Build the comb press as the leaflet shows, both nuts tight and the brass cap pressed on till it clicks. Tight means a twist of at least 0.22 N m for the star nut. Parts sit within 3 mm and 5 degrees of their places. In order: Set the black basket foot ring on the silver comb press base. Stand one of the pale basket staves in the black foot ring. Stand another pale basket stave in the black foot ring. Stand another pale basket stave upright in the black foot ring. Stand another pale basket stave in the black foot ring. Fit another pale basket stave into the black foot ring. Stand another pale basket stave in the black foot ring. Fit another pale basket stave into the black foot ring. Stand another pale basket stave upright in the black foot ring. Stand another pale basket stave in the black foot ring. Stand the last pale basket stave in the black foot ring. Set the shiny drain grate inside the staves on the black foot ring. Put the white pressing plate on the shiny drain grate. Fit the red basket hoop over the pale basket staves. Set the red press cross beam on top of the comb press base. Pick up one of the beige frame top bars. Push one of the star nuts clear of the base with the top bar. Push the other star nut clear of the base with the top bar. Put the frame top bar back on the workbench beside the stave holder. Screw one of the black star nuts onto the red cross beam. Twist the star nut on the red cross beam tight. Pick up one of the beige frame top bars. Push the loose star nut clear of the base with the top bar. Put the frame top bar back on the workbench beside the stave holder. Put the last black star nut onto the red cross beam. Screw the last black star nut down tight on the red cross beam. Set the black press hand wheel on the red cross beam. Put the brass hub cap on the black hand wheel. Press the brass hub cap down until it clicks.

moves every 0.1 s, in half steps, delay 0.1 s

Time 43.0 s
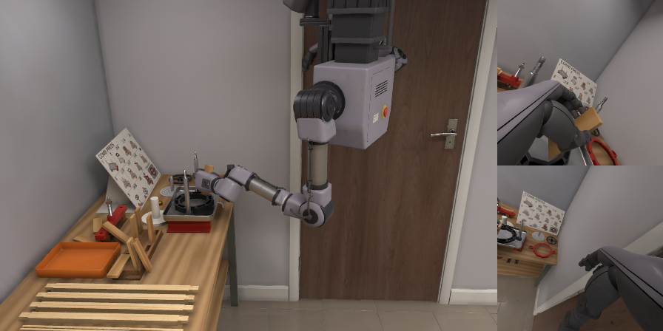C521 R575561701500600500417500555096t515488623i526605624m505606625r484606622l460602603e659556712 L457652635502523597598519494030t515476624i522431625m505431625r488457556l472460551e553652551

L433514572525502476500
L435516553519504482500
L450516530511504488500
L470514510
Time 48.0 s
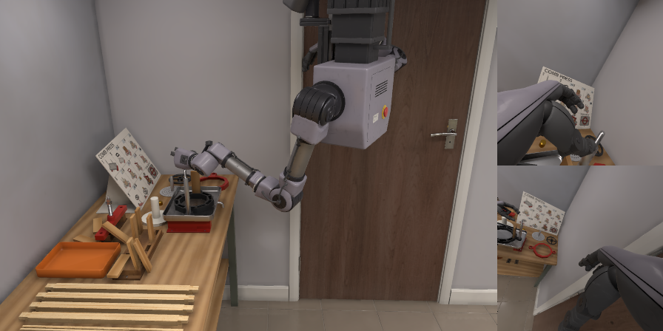C521 R575561701500600500417500555096t515488623i526605624m505606625r484606622l460602603e659556712 L436637651503534594597523489059t515490625i524417626m505417625r489460566l473462560e530648570

L445494411459502501500
L450512404463502499500
L452522404467500497500
L455528401470500497500
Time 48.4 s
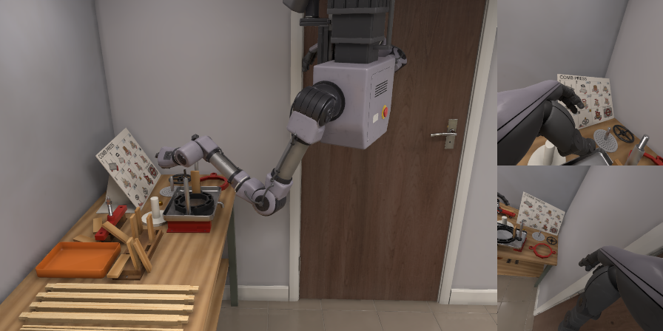C521 R574561701500600500417500555096t515488623i526605624m505606625r484606622l460602603e659556712 L423636630502563577596521480058t515490625i524417626m505417625r489460566l473462560e515645558

L457530405471498498500
L459534401471496498500
L460532404474496498500
L458532403476494499500
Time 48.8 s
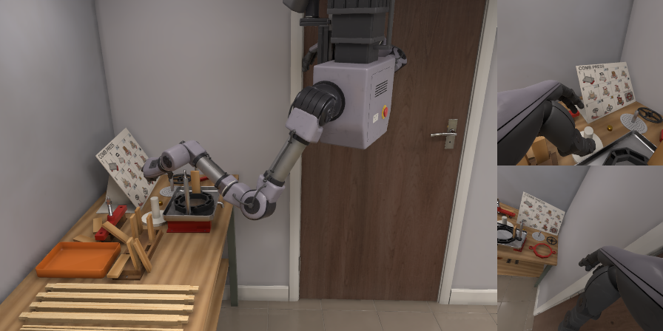C521 R574561701500600500417500555096t515488623i526605624m505606625r484606622l460602603e659556712 L415642612502576565596516478058t515490625i524417626m505417625r489460566l473462560e506641541

L456532402476494502500
L458530403476494502500
L456528402479492502500
L455528401479490502500
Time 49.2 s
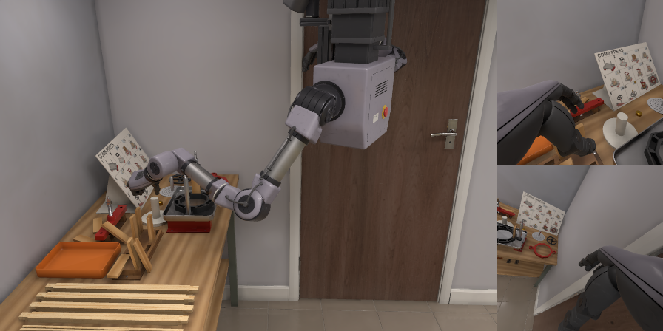C521 R574561701500600500417500555096t515488623i526605624m505606625r484606622l460602603e659556712 L405650588499587549597512480058t515490625i524417626m505417625r489460566l473462560e501635528

L457528405480492503500
L454526405482492504500
L455524403482490504500
L455524401481490506500
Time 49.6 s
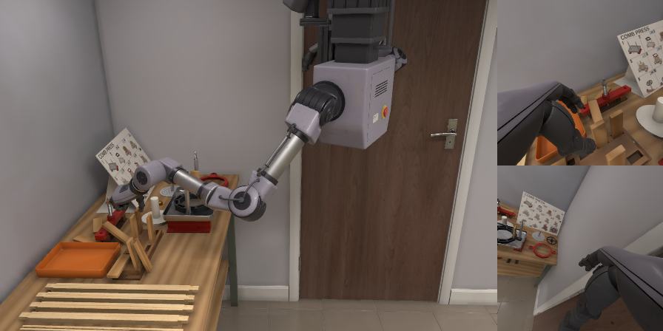C521 R574561701500600500417500555096t515488623i526605624m505606625r484606622l460602603e659556712 L395656567495593536598512485058t515490625i524417626m505417625r489460566l473462560e498629519

L458530400479490504500
L462534404480490503500
L470540404480490500500
L481550406480492497500
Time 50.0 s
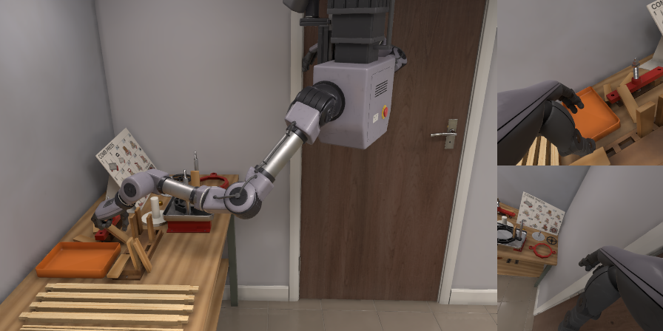C521 R574561701500600500417500555096t515488623i526605624m505606625r484606622l460602603e659556712 L386663545491597523599512490058t515490625i524417626m505417625r489460566l473462560e495625515

L495560414476494495500
L514570428476496492500
L526568449478500489500
L528556466483502490500
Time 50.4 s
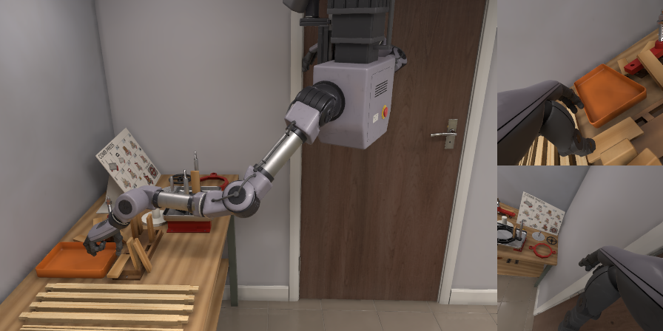C521 R574561701500600500417500555096t515488623i526605624m505606625r484606622l460602603e659556712 L386675528495600507600506492058t515490625i524417626m505417625r489460566l473462560e494624515

L522536481489502492500
L510518493
hold
hold
